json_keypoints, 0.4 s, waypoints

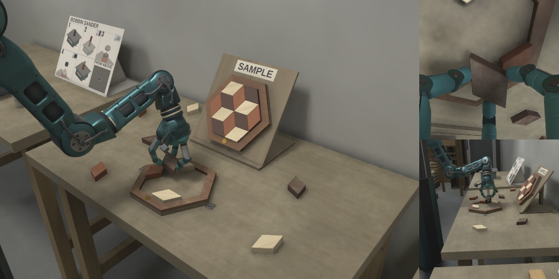R 445 148 72, -13 19 -97, -53 82 23, 47, tips 0 -32 151, 28 16 152, -27 16 152. Base. Camera 307 -878 747, 21 83 -51, 96 -27 -4
{"arm": {"points": [460.1, 124.4, 188.2, 462.7, 120.2, 63.7, 427.2, 175.3, 79.3], "thumb": [0.0, -32.1, 151.5], "index": [28.3, 16.3, 152.0], "middle": [-27.0, 15.6, 151.8]}, "base": [0.0, 0.0, 0.000]}

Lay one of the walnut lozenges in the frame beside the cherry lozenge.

{"arm": {"points": [459.7, 123.7, 185.2, 458.3, 125.8, 62.4, 430.6, 168.7, 74.7], "thumb": [0.0, -25.1, 149.0], "index": [17.2, 9.9, 148.4], "middle": [-17.0, 12.6, 148.8]}, "base": [-0.1, 0.0, 0.000]}
